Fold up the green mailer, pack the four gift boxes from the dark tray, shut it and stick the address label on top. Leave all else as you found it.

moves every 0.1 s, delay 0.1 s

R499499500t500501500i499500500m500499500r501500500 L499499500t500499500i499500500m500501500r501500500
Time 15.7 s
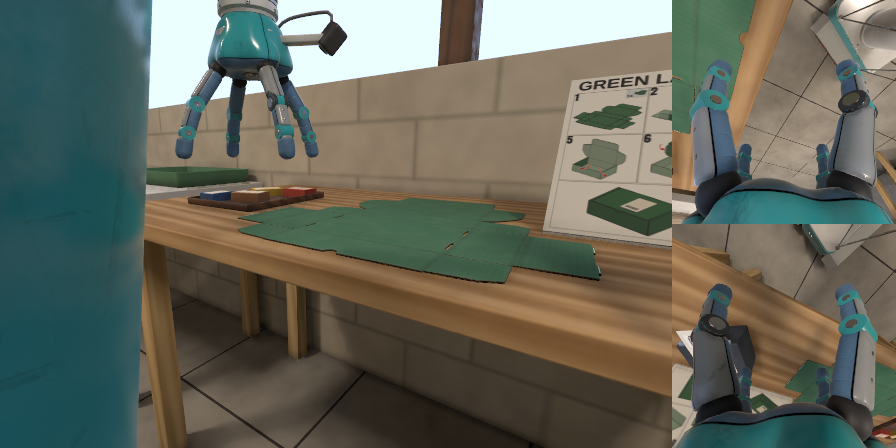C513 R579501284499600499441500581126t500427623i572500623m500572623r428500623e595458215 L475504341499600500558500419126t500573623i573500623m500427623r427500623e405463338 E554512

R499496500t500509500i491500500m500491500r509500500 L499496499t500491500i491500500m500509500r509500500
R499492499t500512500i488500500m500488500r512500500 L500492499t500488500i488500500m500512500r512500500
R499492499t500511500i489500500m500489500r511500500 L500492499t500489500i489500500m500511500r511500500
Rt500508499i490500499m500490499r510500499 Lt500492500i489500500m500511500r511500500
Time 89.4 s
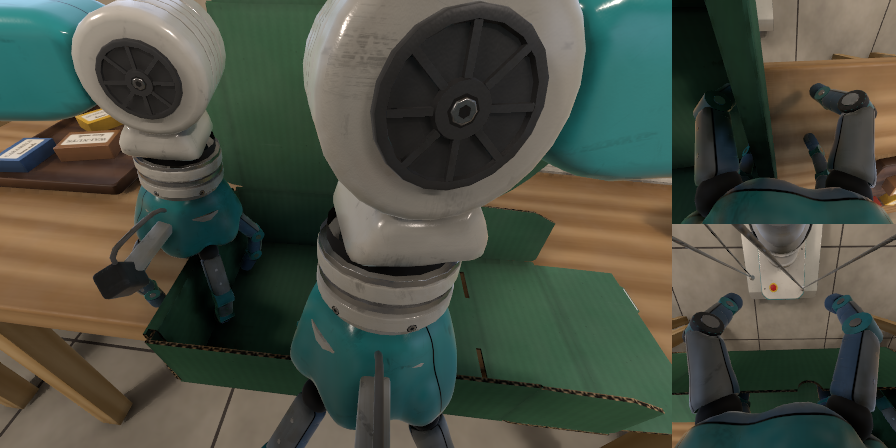C542 R503565264497598482440513579111t500438624i561500623m500562623r438500623e576509277 L464570300486599501419490442077t500544623i546500623m500454623r456500623e400510289 E507542

Li487500500
Li487500500m500489501
Lm500489501
R500500502 Lm500490501
R500500503
hold
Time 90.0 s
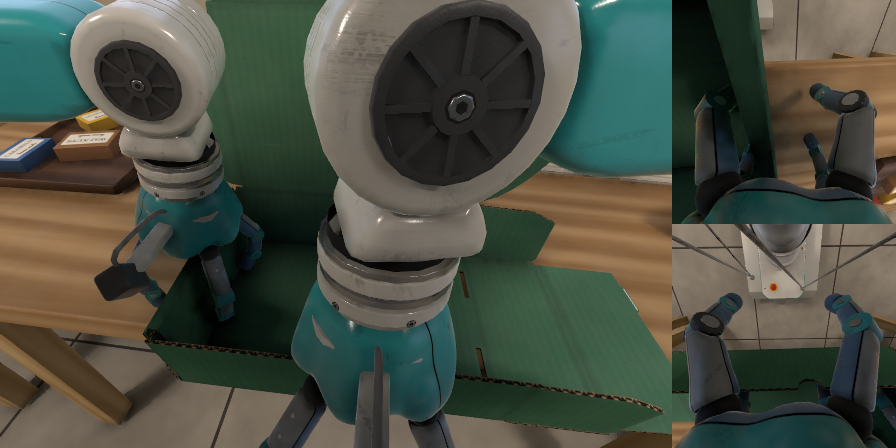C542 R503565265497598482441513579111t500438623i561500623m500562623r439500623e576509277 L465570300486599502419490442076t500544623i544500623m500454623r456500623e400510289 E507542

Lm500490502
hold
Lm500491502
R501492502t500507500i494500500m500493500r507500500
R504472504t500512500i489500500m500488500r513500500
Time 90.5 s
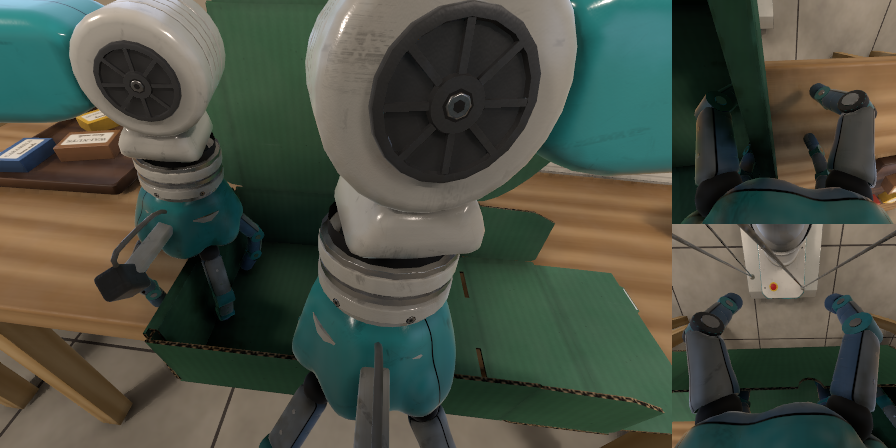C542 R503564265497598482441513579110t500438623i561500623m500562623r439500623e576509277 L465570300487599503419491442076t500544623i543500623m500455623r456500623e400510289 E507542

R512459507501500501500i489500500m500488500r513500500
R524461512503500504500t500507500i489500500m500488500r512500500 Li490500500m500491501
R535471517505501508500t500504500i489500500m500488500r512500500
R544483521507502512500t500504500i489500500m500488500r512500500
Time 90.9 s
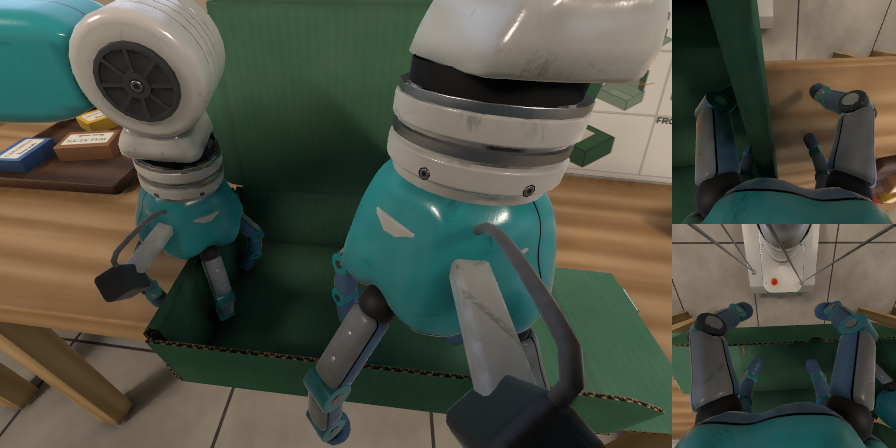C542 R511549269493599486440507580085t500450624i548500623m500548623r453500623e583502279 L465570300487599503419491442076t500544623i543500623m500455623r456500623e400510289 E507542

R549492524508502513500t500506500i488500500m500488500r512500500
R551495525508502513500t500508500i488500500m500488500r512500500 Lm500492501
R551495525508502514500t500509500i488500500m500488500r512500500
R551497525508502514500t500512500i487500500m500488500r512500500 Li491500501
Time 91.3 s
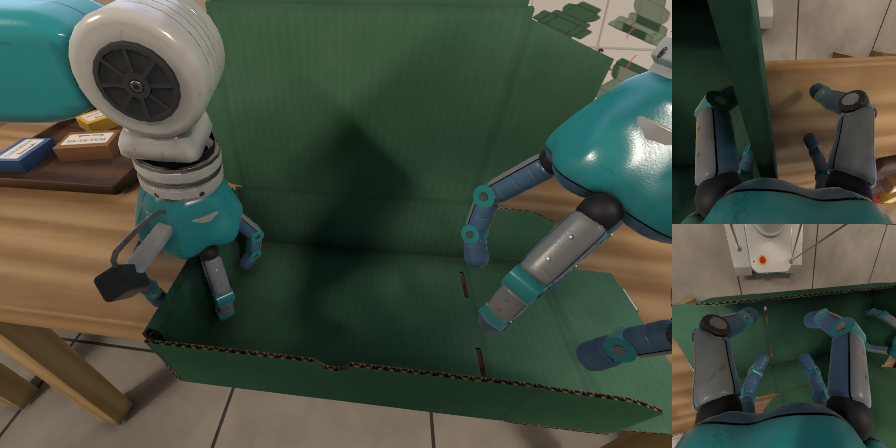C542 R531545279473596498444486581063t500457624i535500624m500534623r467500623e612497266 L465570300487599503419491442075t500544623i543500623m500455623r456500623e400510289 E507542

R550500526507502513500t500512500i487500500m500488500r512500500
R549504529505502512500t500513500i487500500m500488500r512500500
R547507531504502511500t500513500i487500500m500487500r512500500
R543510534503502511500t500513500i493500500m500494500r506500500 Lm500493501
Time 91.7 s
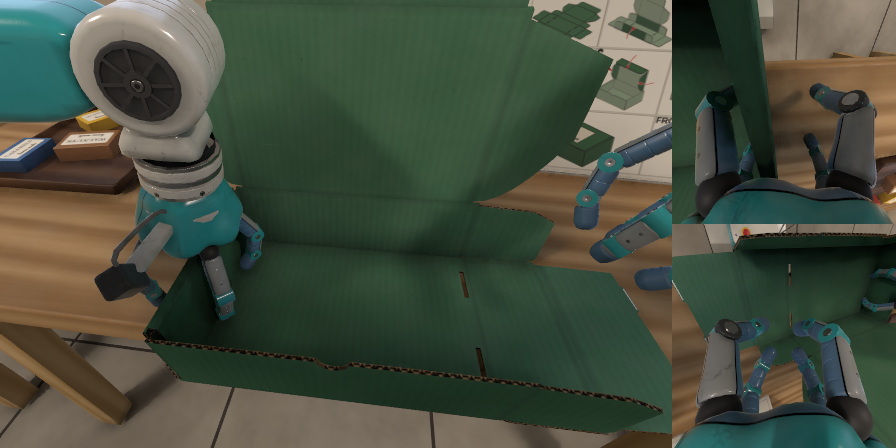C542 R553546290455589508451468581035t500472624i521500624m500521624r480500623e632491244 L465570300487599503419491442075t500544623i543500623m500455623r456500623e400510289 E507542

R534512538502502509500t500513499i494500499m500494499r505500499 Li492500501
R518513544501502506500t500508497i488500495m500489495r511500495e492510511
R502514547501501504500t500502500i497500500m500498500r502500500
R491516546501501504500t500505498i492500496m500493497r507500497
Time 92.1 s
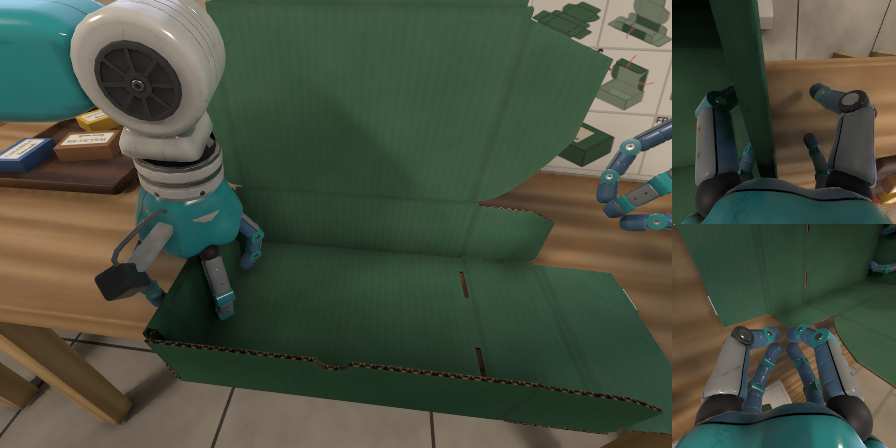C542 R564551307444582512458460581012t500486622i510500622m500511621r490500621e634493240 L465570300486599503419490442075t500544623i543500623m500455623r456500623e400510289 E507542

R483520537501501505500t500515492i481500487m500481488r518500488
R476527521502501507500t500501500i501500500m500501501r499500501 Li493500500m500494501
R473527502502500507500t500505498i492500496m500491495r508500496
R478516479501500504500t500496503i507500504m500505503r493500504
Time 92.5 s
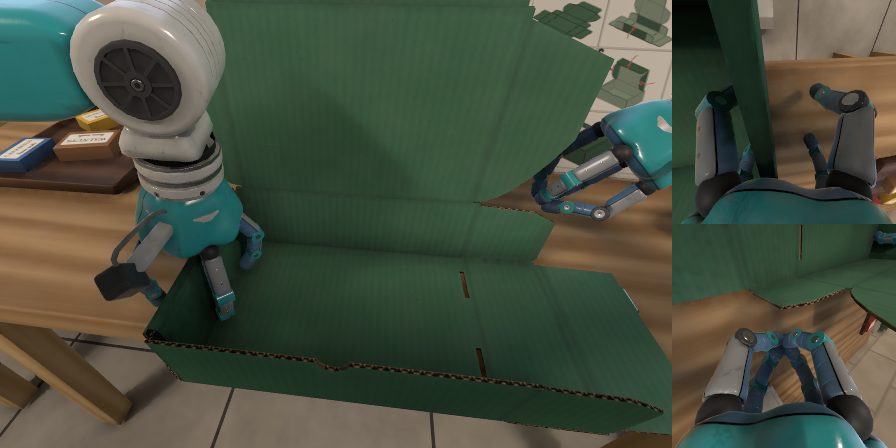C542 R556561319437576514463454581005t500490621i507500620m500509621r493500620e624503250 L465570300487599502419490442075t500544623i543500623m500455623r456500623e400510289 E507542

R483503464501501502500 Li493500501
R484499458501502501500i507500503 Lm500494502
R477500461500504500500i506500502
R467500470499507500500 Li494500501m500495502
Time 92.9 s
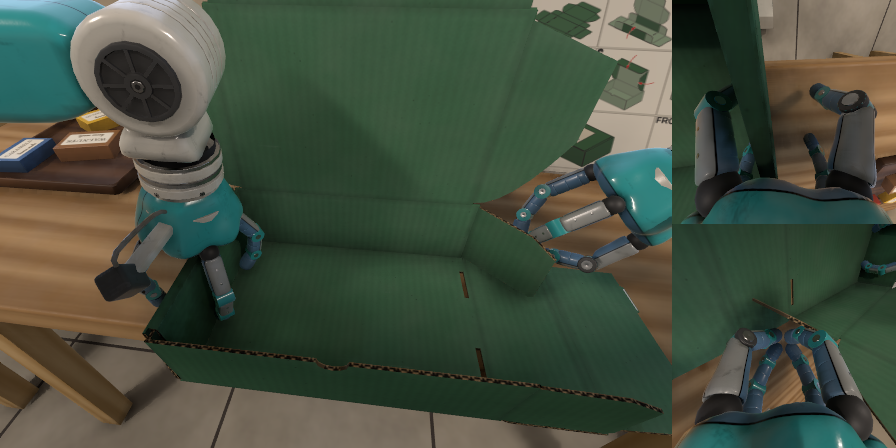C542 R548563305435574517466452581011t500488623i511500623m500512623r488500623e626507243 L465570300486599503419491442075t500544623i543500623m500455623r456500623e400510289 E507542

R460500481499511500500i504500501
R458499494500514501500
R461499505500516501500i503500501
R465498517500515500500i501500501
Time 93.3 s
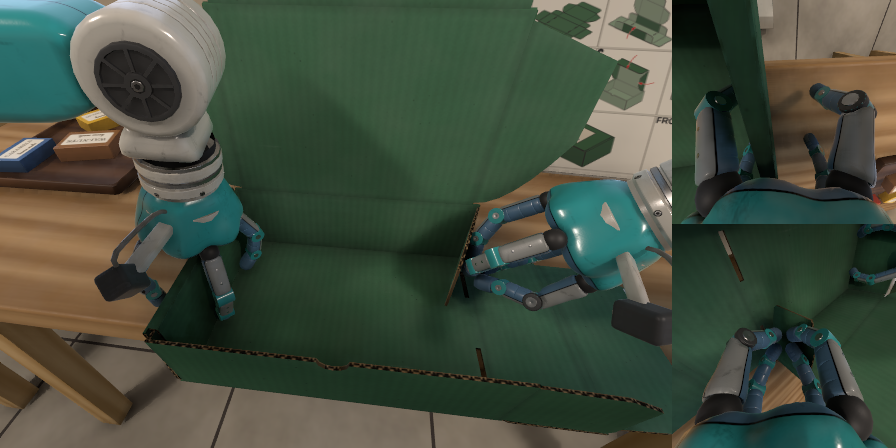C542 R532563298439574527481452586011t500487623i514500623m500512623r487500623e623513242 L465570300487599503419491442075t500544623i544500623m500455623r456500623e400510289 E507542

R473498520500511500500i499500500
R486499513500506500500m500502500 Li495500501
Ri498500499 Lm500495502
Rm500502501
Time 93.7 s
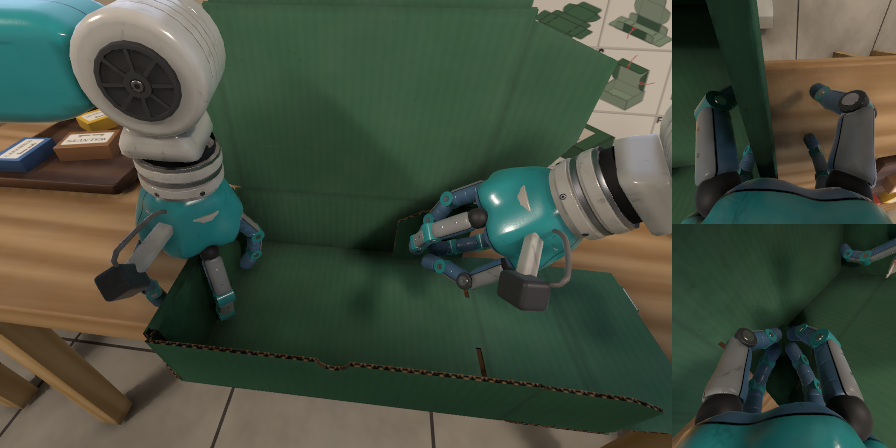C542 R523563304443574536493452587011t500487623i514500624m500512623r487500623e613522246 L465570300487599503419491442075t500544623i544500623m500455623r456500623e400510289 E507542

Rm500502501 Lm500496502
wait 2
R499500502
R498500504 Li496500501m500496501
R498500504
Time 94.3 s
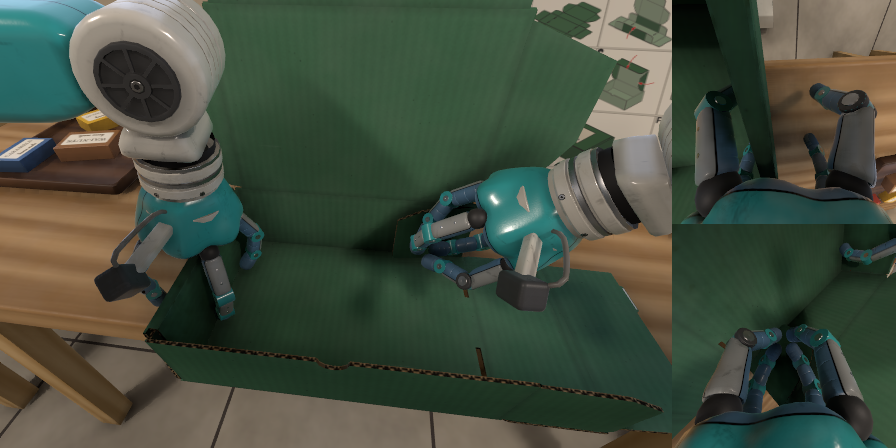C542 R523563304443574536492452587012t500487623i513500623m500513623r487500623e613522246 L465570300487599503419491442075t500544623i544500623m500455623r456500623e400510289 E507542

R499500503499499500500
R512499494500494501500m500502501
R529497482501488503500e534475485
R541495475503487507500e544466474 Li496500502
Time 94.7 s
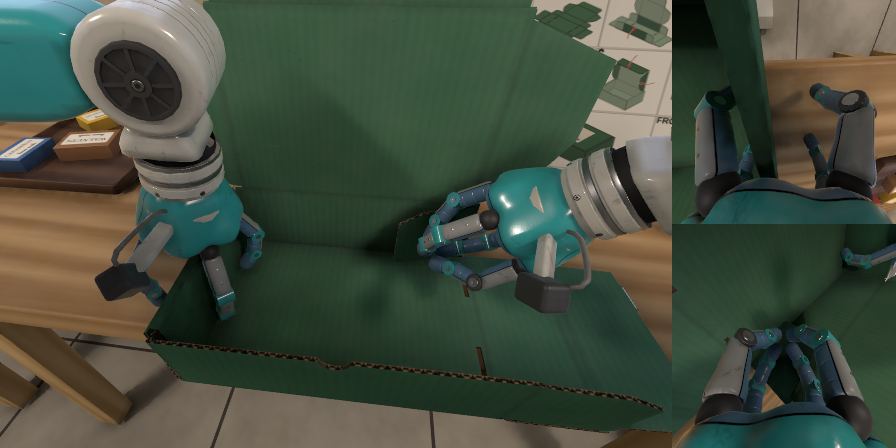C542 R526563302440573532487452587012t500487623i513500623m500513623r487500623e615520245 L465570300487599503419491442075t500544623i544500623m500455623r456500623e400510289 E507542

R545493475504489511500m500501500e543464467 Lm500497502
R545495473505492512500m500499500e536469460
R543498471505495512500m500499499e526483451
R539502466503497511500e516499440 Li497500501
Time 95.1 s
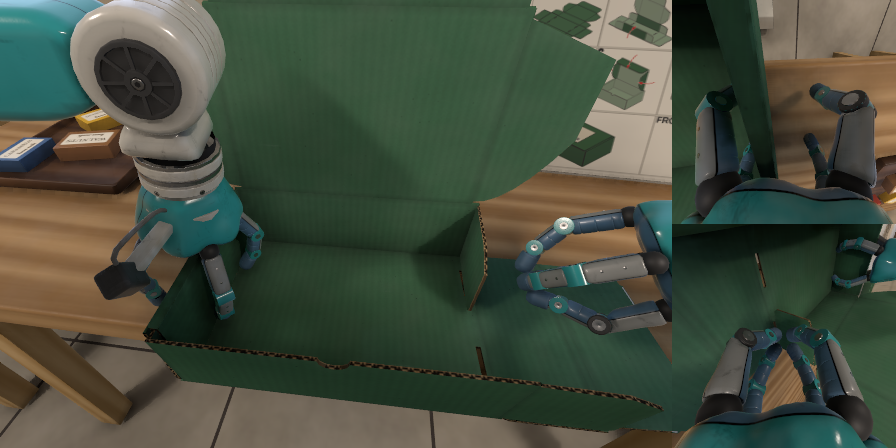C542 R545560290426561527483444581013t500487623i513500623m500514624r487500623e633506231 L465570300487599503419490442075t500544623i544500623m500455623r456500623e400510289 E507542

R535504461502499510500e508504437
R527504456498502509500 Lm500497501
R517504453494505507500
R502504454496506504500
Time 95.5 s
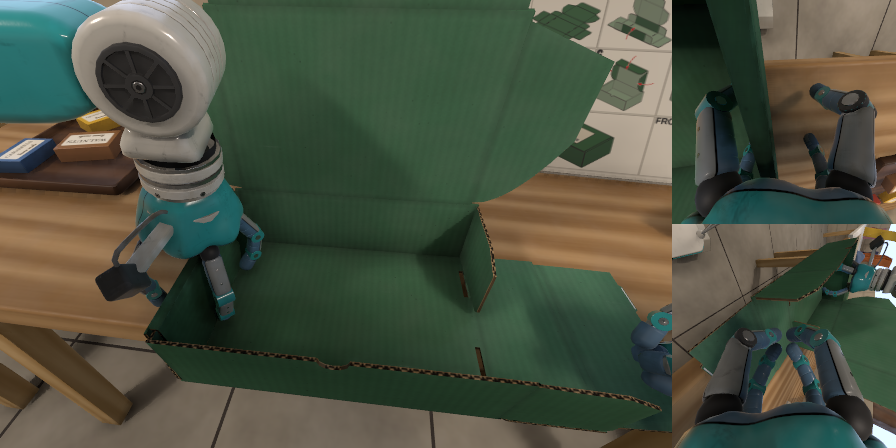C542 R558562271418550528493442581012t500487623i513500623m500513623r487500623e638504206 L465570300486599503419491442075t500544623i544500623m500455623r456500623e400510289 E507542

R487503459500504501500
R475502477503502498500 Li498500501
R468502498505500496500e503501528
R471499516505497495500 Lm500498501
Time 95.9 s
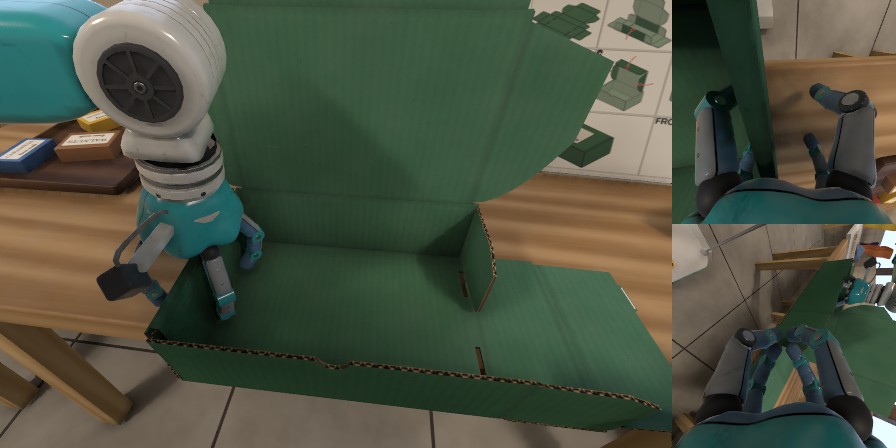C542 R552564258420550533497441581012t500487623i513500623m500513623r487500623e638501194 L465570300486599503419491442075t500544623i544500623m500455623r456500623e400510289 E507542

R482497532501494494500 Li498500502
R490497540497492492500
R491499537496489489500m500501501
R489498532497487488500
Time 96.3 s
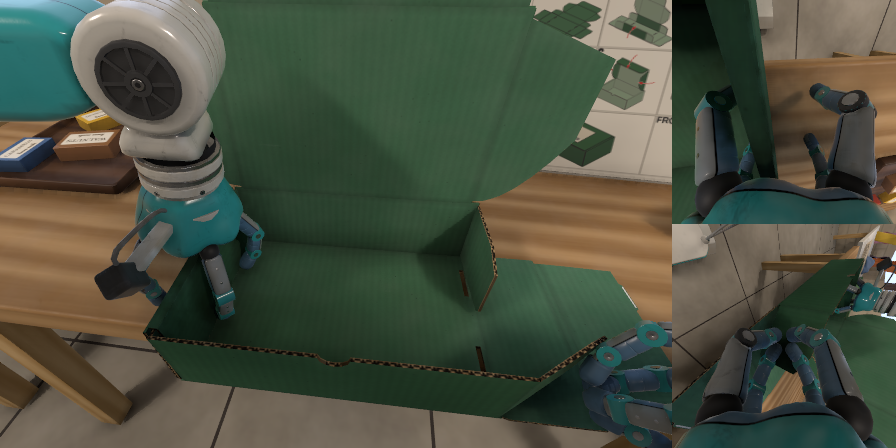C542 R545563270422558525483442580011t500487623i513500623m500512622r487500623e638502214 L465570300486599503419490442075t500544623i544500623m500455623r456500623e400510289 E507542

R484498527497486489500
R479499522498485490500
R475499518499484491500 Li499500502
R472499513499483492500m500502501 Lm500499502
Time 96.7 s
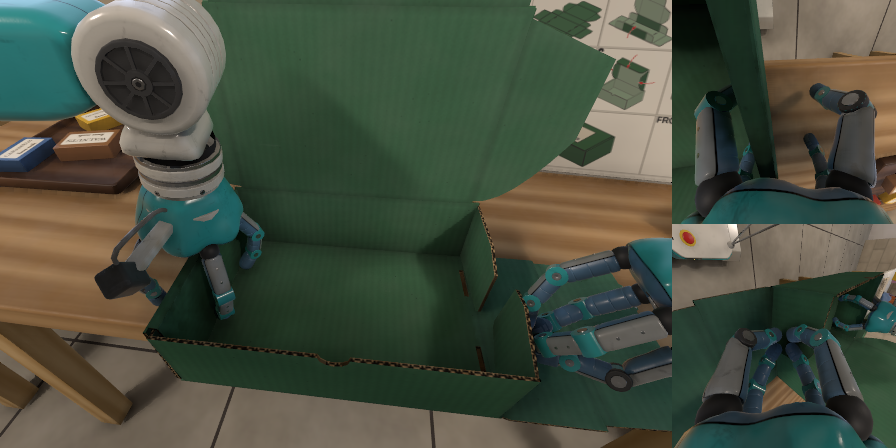C542 R537563280429570507457449574011t500487623i513500623m500512623r487500623e632506233 L465570300486599502419490442075t500544623i544500623m500455623r456500623e400510289 E507542

R469499507500482495500
R468499500500483498500m500501500
R468499493500487499500
R475499491500492500500i502500501m500499499
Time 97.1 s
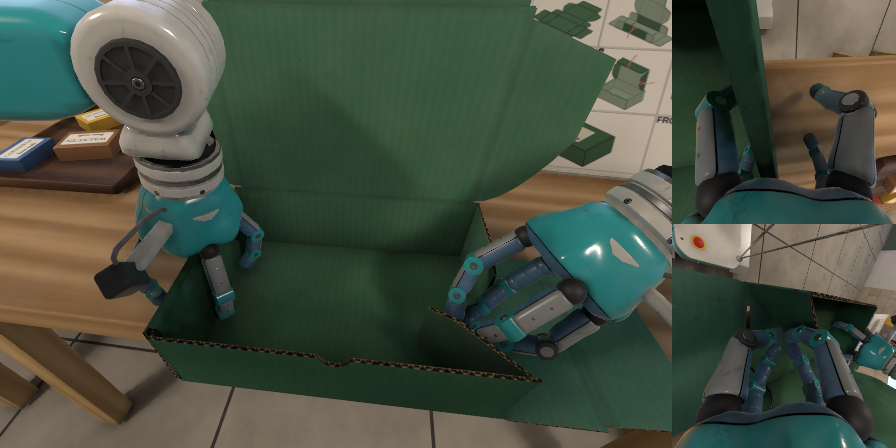C542 R525563282434574489437452561013t500487623i512500623m500513624r487500623e621509249 L465570300486599503419490442075t500544623i544500623m500455623r456500623e400510289 E507542

R487500495500496500500
hold
Li500500501
hold
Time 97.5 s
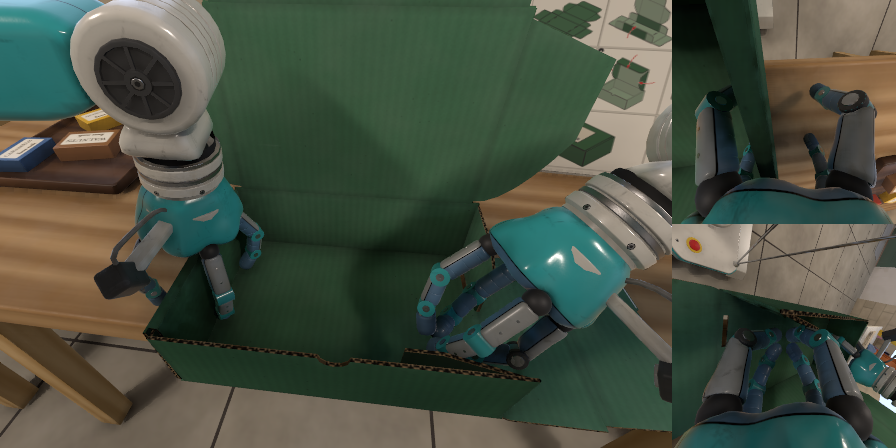C542 R520563280435574486433452557012t500487623i512500623m500513623r487500623e616511253 L465570300487599503419490442075t500544623i544500623m500455623r456500623e400510289 E507542

Lm500499501
R501499501t500498500i503500501m500502500r498500500
R513496505499507502500t500490500i513500500m500510500r490500500
R530493510498516506500t500482500i524500499m500519500r482500500e527491473
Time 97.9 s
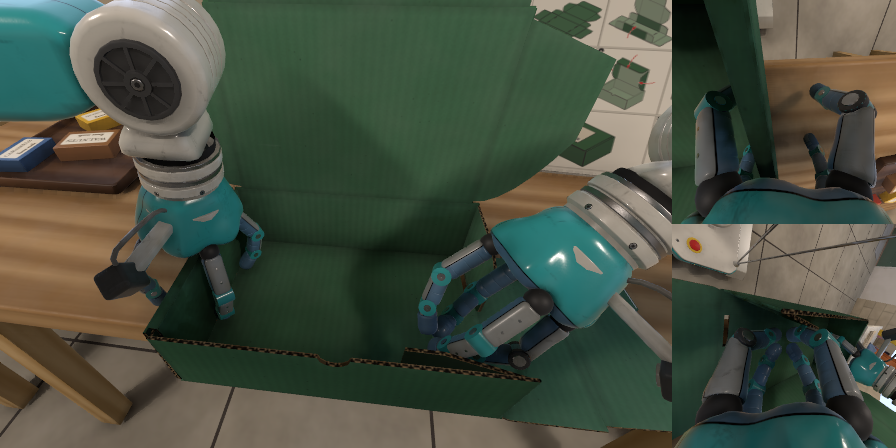C542 R520563280434574486434452558014t500486623i513500623m500513623r486500623e617511253 L465570300487599503419491442075t500544623i544500623m500455623r456500623e400510289 E507542

R540485507498520510500t500476500i534500497m500525500r475500500
R540475501500520513500t500477500i537500496m500524501r470500499
R539475491501518513500i525500497m500517500r481500499
R540481484501515513500i505500501m500509500r491500500
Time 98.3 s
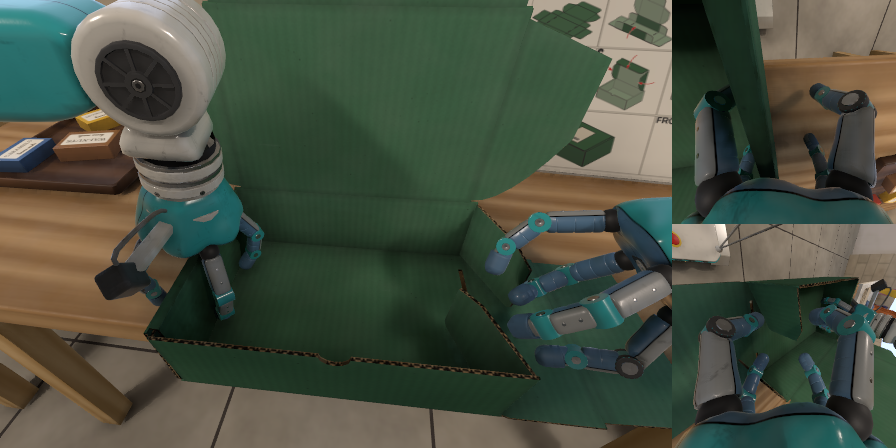C542 R537555281422563507462445574065t500460623i548500621m500538623r460500623e630505237 L465570300486599503419491442075t500544623i544500623m500455623r456500623e400510289 E507542

R540490477502513512500i494500502 Li500500502
R539499472502511510500i491500503
R538505469502509508500r501500500
R537507469502508508500
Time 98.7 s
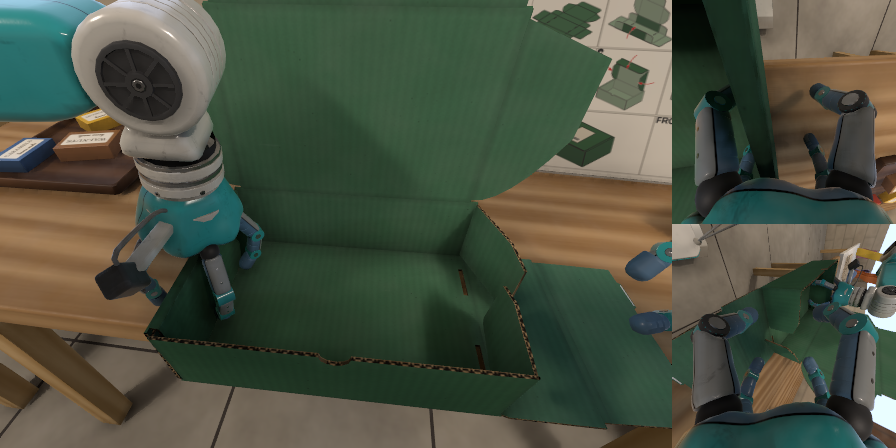C542 R554552271416549523485439578075t500456623i547500623m500544623r455500623e640498211 L465570300486599503419490442075t500544623i544500623m500455623r456500623e400510289 E507542

R534513468502508508500 Lm500500502
R528521466502508507500i499500500
R523526465502507506500e483512451
R521528465502507505500e480513456 Li501500502
